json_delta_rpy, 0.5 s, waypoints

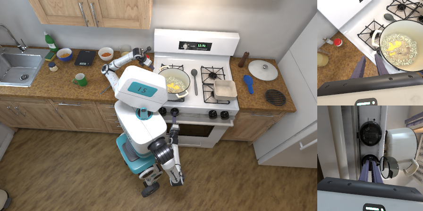R 403 102 858, 58 81 0, 11 -8 99, 11. L 381 448 1131, 48 13 -87, 26 -97 0, 36. Base. Camera -175 -506 2216, 31 46 -83, 84 -53 2

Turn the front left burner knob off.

{"right": {"position": {"x": 0.0, "y": 0.0, "z": 1.9}, "rotation": {"roll": 22.0, "pitch": 27.5, "yaw": 5.4}, "grip": 0.00}, "left": {"position": {"x": -0.2, "y": -0.7, "z": 0.1}, "rotation": {"roll": -0.2, "pitch": -0.2, "yaw": -0.4}}}
